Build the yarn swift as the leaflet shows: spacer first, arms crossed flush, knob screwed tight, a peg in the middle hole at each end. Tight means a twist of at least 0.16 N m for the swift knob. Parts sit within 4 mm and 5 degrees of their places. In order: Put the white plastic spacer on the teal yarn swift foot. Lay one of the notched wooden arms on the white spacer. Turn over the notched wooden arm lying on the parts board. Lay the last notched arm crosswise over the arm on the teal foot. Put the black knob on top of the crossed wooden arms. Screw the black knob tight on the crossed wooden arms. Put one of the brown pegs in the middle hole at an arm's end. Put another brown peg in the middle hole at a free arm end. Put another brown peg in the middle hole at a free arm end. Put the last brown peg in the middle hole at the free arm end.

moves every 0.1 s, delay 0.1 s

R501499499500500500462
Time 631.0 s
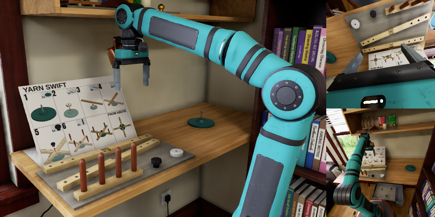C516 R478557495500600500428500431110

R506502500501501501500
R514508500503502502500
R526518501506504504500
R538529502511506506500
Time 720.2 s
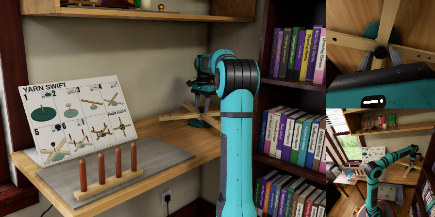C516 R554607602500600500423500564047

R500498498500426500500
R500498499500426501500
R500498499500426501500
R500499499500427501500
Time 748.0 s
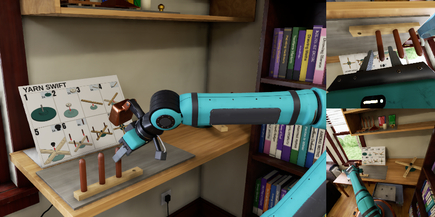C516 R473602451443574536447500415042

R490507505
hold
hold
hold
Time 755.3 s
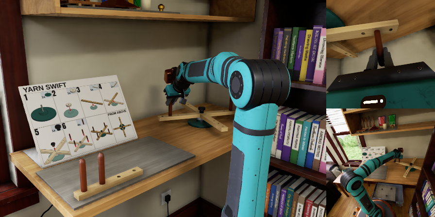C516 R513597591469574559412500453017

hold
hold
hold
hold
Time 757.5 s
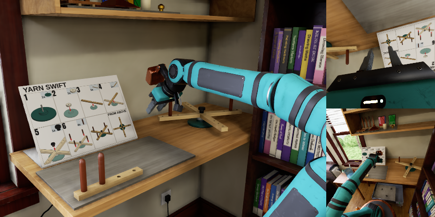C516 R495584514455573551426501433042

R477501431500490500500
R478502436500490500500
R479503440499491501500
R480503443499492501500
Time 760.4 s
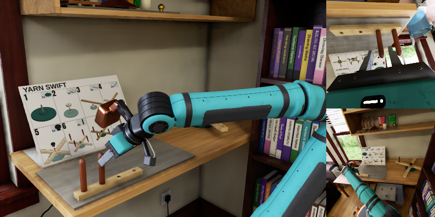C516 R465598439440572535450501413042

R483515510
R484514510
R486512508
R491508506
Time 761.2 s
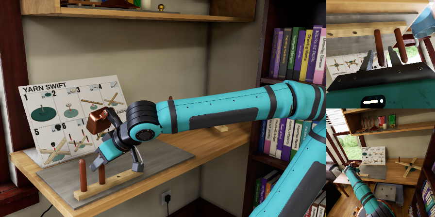C516 R458605444440572536449501414042

R500499499500500500460
R500499499500500500460
R500499499500500500468
hold
R500495499
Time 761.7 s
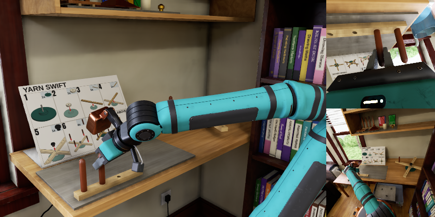C516 R458605443441572536449501414017

R500486499
R503474501
R507463504
R519457513500502501500
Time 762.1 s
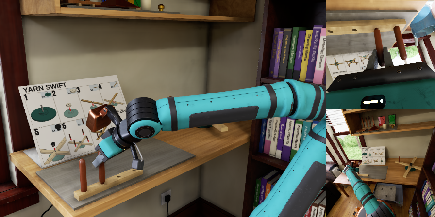C516 R458602443441572536449501414017

R534457526500503501500
R545462536500504500500
R547469542500505500500
R545475544501505500500
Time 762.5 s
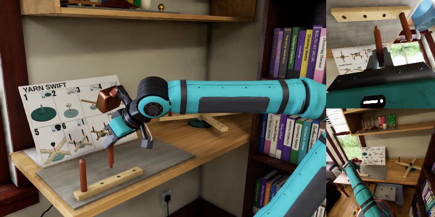C516 R466589450441572537447500415017

R539481544501505500500
R534485543501505500500
R530488542501505500500
R528490542501505499500
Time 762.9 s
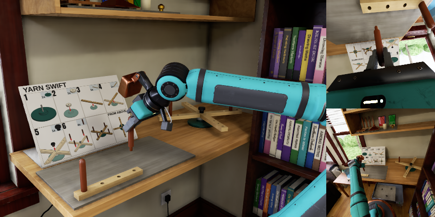C516 R479582464442572540443500418017

R526492542501505499500
R525494543
R524495544501505500500
R523497546501505500500
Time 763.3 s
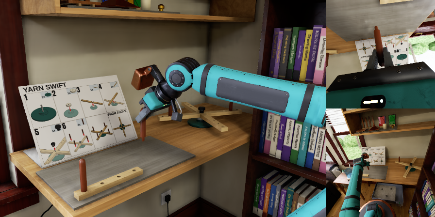C516 R487579477445572542439500420017

R523497548500506500500
R523499551500506499500
R523499554500506499500
R525500559501507499500
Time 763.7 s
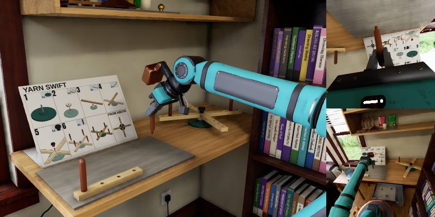C516 R495578492447572545435500424017

R527500564501507500500
R530501571501509500500
R532500577500510499500
R535500582500511499500
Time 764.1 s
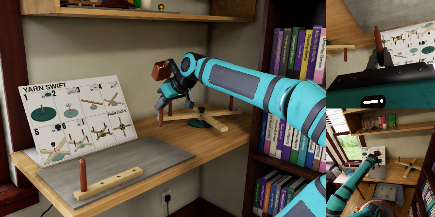C516 R502578511450571549430500428017

R536501584500511499500
R537501584501511499500
R537501584501511499500
R537500584501511499500
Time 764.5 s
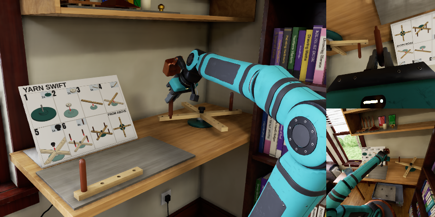C516 R512578537456572554423500436017

R536501584501510500500
R536501583501510500500
R535501584501510500500
R533501584500510500500
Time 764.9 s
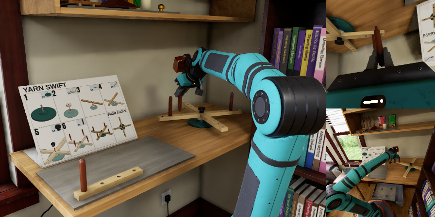C516 R523578563462572558416500445017

R530502585500509499500
R527503586500508499500
R524504586501508499500
R521505586501508500500
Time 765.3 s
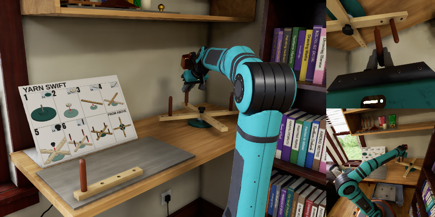C516 R532579590468572561412501453017

R517506586501507500500
R513507587501507500500
R510508587501506500500
R506512581501506500500
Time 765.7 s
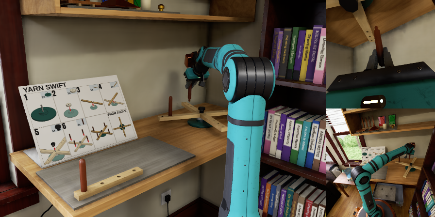C516 R538581617473572564408501460017

R504517571501505500500
R502523551
R501526530501502500500
R500520513
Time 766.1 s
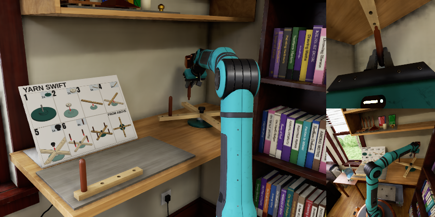C516 R539586641477572565406501465017

hold
hold
hold
R500499499
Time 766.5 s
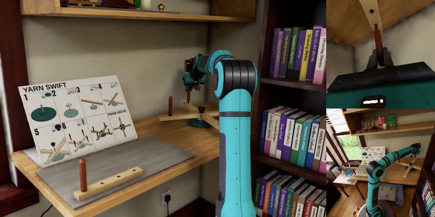C516 R539591645477572566406501466017

hold
R500499499
hold
R499501499500500501500
R499503499
R499504499
R500505498
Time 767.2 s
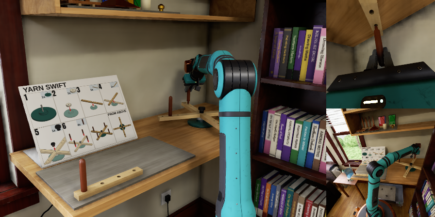C516 R539592645477572566406500466017

R500505498
R500505498
R500505499
R500505499
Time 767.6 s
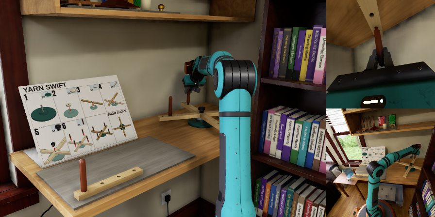C516 R539594645476572566406500466017

R500505499
R500505498
R500504498
hold
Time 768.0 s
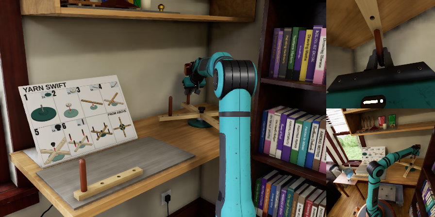C516 R539596645476572566406500466017

hold
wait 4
R500497499
hold
hold
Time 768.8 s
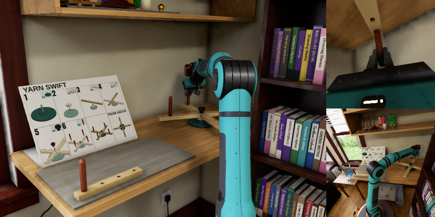C516 R539597645476572566406500466017

hold
R500498498500500500525
hold
hold
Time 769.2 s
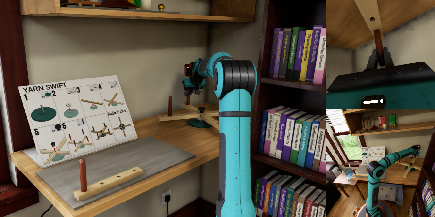C516 R539597645477572566406500466027

hold
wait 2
R503492491
R504485482
R504475466
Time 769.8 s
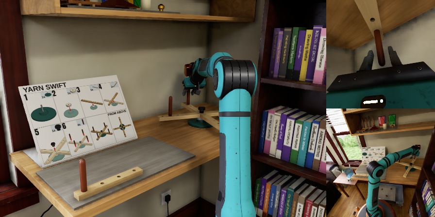C516 R539596644477572565406500466042

R499469451500499500500
R489469437500497500500
R479472427500495499500
R471476422500494499500
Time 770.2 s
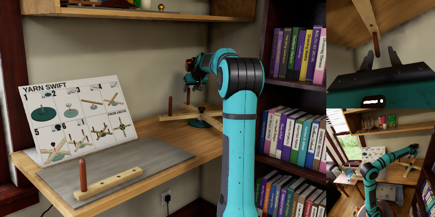C516 R539588629475572565406500465042

R468479420499494499500
R467482419499493500500
R467484418499493500500
R466486417499492500500
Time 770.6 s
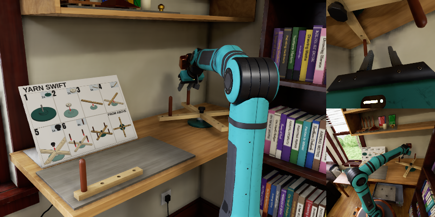C516 R529581604472572563409501459042

R466488417499492500500
R466490417499491500500
R466492417499491500500
R466494417499491500500
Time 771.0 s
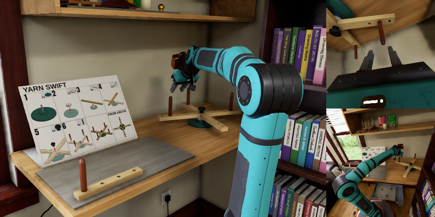C516 R519578578467572561413501451042

R466496417499490500500
R466497416499490500500
R466498416499489500500
R466499416499489500500
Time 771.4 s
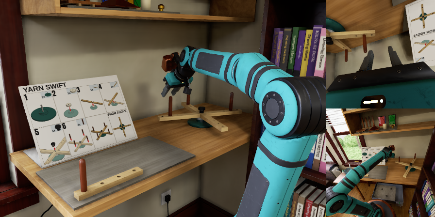C516 R509577552461573557418501442042

R466499416499489500500
R466499417499489500500
R466499417499489500500
R468500420499489500500
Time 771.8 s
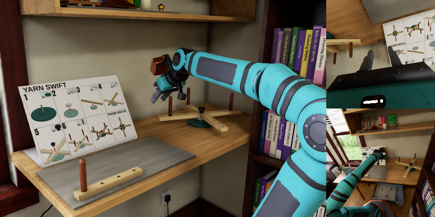C516 R498577526456573552425502433042

R469500423499490500500
R471501428499491500500
R472501433499491500500
R474502436498492500500
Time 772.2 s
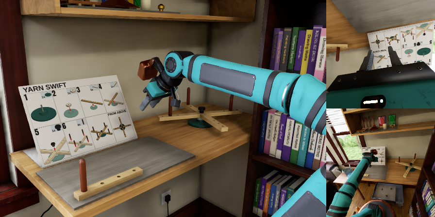C516 R489577502451573547432502426042

R475504440498492500500
R476506442499493500500
R476507444499493500500
R476508445499494500500
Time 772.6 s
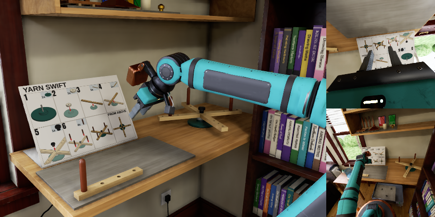C516 R482579483448574543438502421042

R477509445499494500500
R477510445499494500500
R477512445499494500500
R476514444499495500500
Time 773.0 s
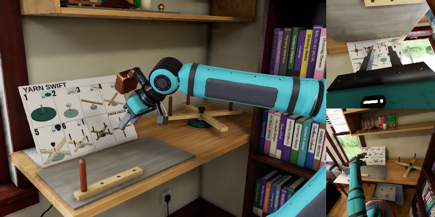C516 R475582465446574539443502418042

R475515443499495500500
R475517442499495500500
R475519440499495500500
R473522440499495500500
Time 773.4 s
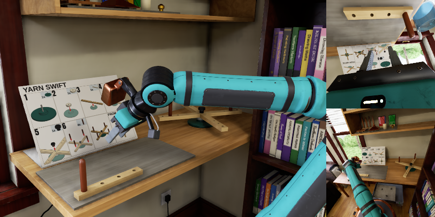C516 R468586448444574537447502415042

R470526440499495500500
R469527450499495500500
R471526468
R477519484
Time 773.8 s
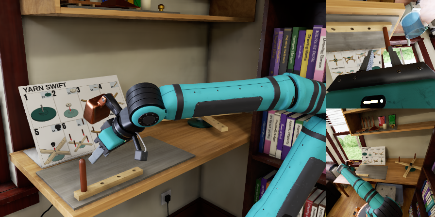C516 R460594431442574534452502412042

R485511494
hold
R498501499
hold
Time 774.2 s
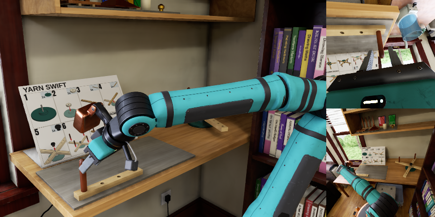C516 R455598428442575533453501412042

hold
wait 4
R496504503499501500500
R491509506
R485513509
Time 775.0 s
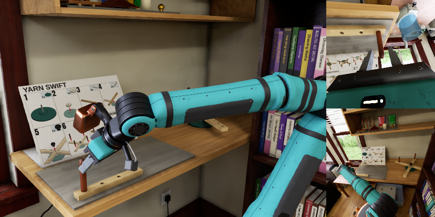C516 R454599429442575532452501412042

R483514510499501500500
R484513509
R486512508
R491508505
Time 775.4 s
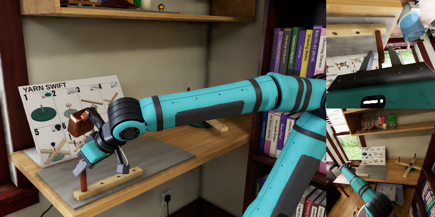C516 R449604432442575532452500412042

hold
hold
hold
hold
R501499499501500500460
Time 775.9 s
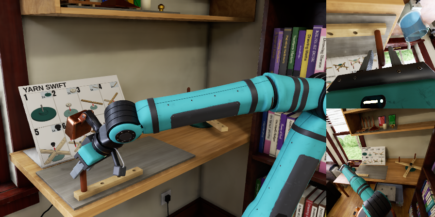C516 R447605433442575532451500413042

R501499499500500500460
R500499499500500500461
hold
hold
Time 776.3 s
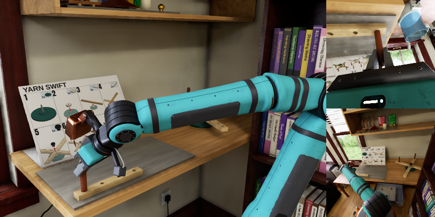C516 R447605433442575532451500413017

hold
R501495499
R501486499
R503475501
R507464506
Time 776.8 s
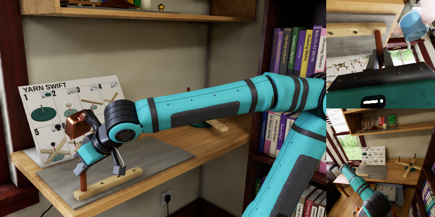C516 R447604433442575532451500413017

R517460517501502500500
R530460531501504500500
R543464545500507500500
R552469554500508500500
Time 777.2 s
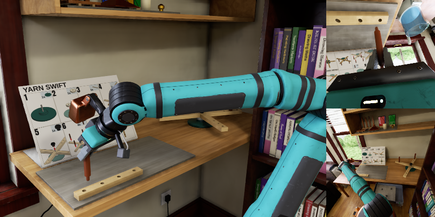C516 R451593437443575533450500413017

R555474557500509500500
R555478557501510500500
R553482555501510500500
R549485551501510500500
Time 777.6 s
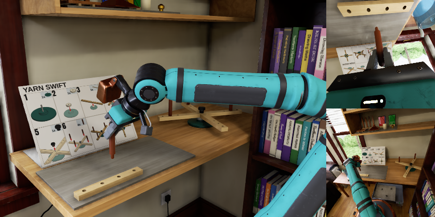C516 R467584455446575537443499418017

R546488548501510500500
R544490546501510499500
R542493545501510499500
R541495544501510499500
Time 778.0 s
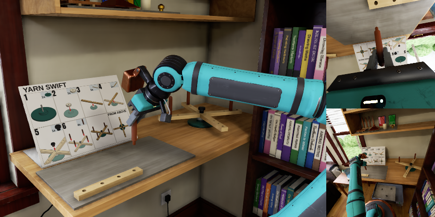C516 R482580471449575542435499424017

R541496543501510499500
R540497543501510499500
R540498543501510499500
R540499543501510499500
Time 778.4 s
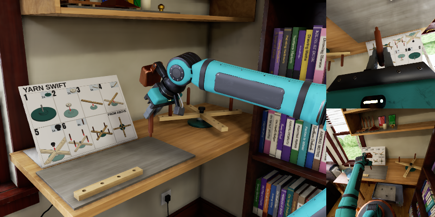C516 R495578485454575547428499431017

R540500543501511499500
R541500544501511499500
R541501545501511499500
R543501547501511499500
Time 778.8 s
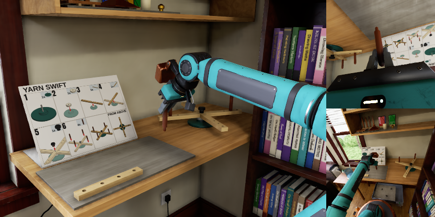C516 R507578498460575552421500439017

R544501548500511499500
R547501550500512499500
R550502553500512499500
R554502556501512499500
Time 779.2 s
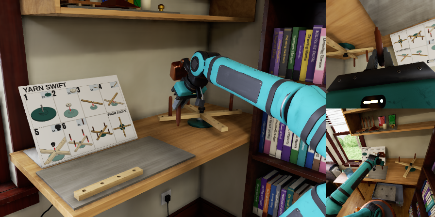C516 R520578513466575556414500448017

R558503560501512499500
R560504563500513499500
R562506564500512499500
R562507565500512499500
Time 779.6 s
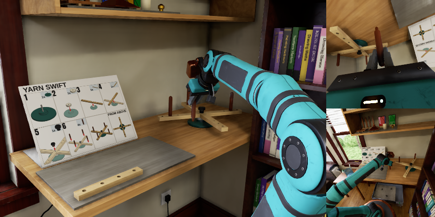C516 R537579531473575560409500459017

R563508564500510499500
R561511562501510499500
R556516557501509499500
R546522547501507499500
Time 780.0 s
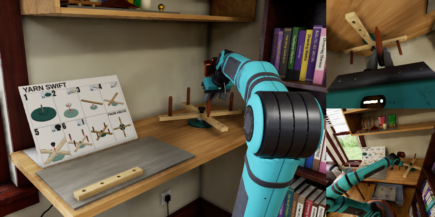C516 R555581552480576562405500470017

R531526531
R517525517
R508518506
hold
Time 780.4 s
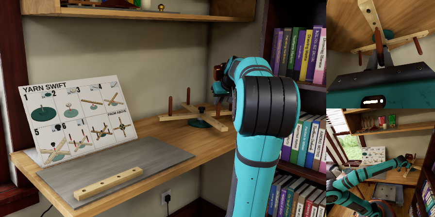C516 R567589564484575564403501475017

hold
hold
hold
hold
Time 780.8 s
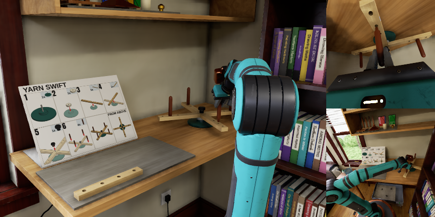C516 R567591565485575564403501476017

R500500499499500501500
R500501500
R500502500
R500504499
R500505499
R501506499
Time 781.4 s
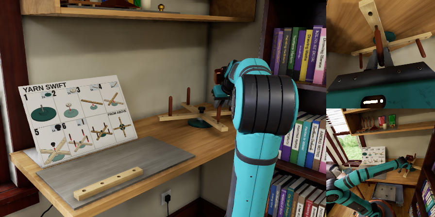C516 R567592565484576563403500476017

R501506499
R501505499
R500505499
R500505499
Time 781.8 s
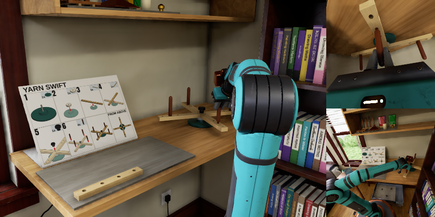C516 R567594565484576563403500476017

R500506499
R501506499
hold
hold
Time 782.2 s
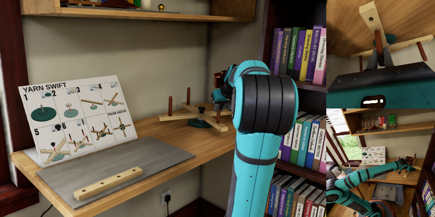C516 R567596565484576563403500476017

R500500499
hold
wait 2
R500499499500500500525
hold
